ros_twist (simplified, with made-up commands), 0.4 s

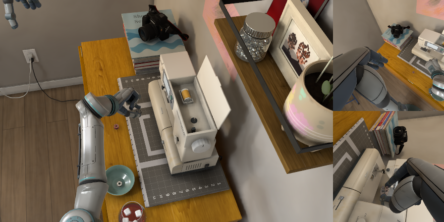R 640 80 263, 62 -31 -72, 45 89 0, 1, tips 14 32 122, 16 64 122, 6 33 79, -8 30 71, -17 31 63. L 397 199 659, 7 -36 -93, -58 -77 26, 93, tips 15 10 122, 21 -103 119, 4 -105 123, -13 -106 119, -28 -102 98. Camera 369 -548 1222, 31 50 -81, 89 -45 6

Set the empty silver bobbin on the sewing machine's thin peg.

right_twist: {linear: {x: 0.120, y: -0.096, z: 0.155}, angular: {x: -0.03, y: -0.06, z: -0.09}}
right_gripper: {position: 0.000}
right_thumb: {thumb_x: 0.000, thumb_y: 0.000, thumb_z: 0.000}
right_index: {index_x: 0.000, index_y: 0.000, index_z: 0.000}
right_middle: {middle_x: 0.000, middle_y: 0.000, middle_z: 0.000}
right_ring: {ring_x: 0.000, ring_y: 0.000, ring_z: 0.000}
right_little: {little_x: 0.000, little_y: 0.000, little_z: 0.000}
left_twist: {linear: {x: 0.000, y: 0.000, z: 0.000}, angular: {x: 0.00, y: 0.00, z: 0.00}}
left_gripper: {position: 0.093}
left_thumb: {thumb_x: 0.000, thumb_y: 0.000, thumb_z: 0.000}
left_index: {index_x: 0.000, index_y: 0.000, index_z: 0.000}
left_middle: {middle_x: 0.000, middle_y: 0.000, middle_z: 0.000}
left_ring: {ring_x: 0.000, ring_y: 0.000, ring_z: 0.000}
left_little: {little_x: 0.000, little_y: 0.000, little_z: 0.000}
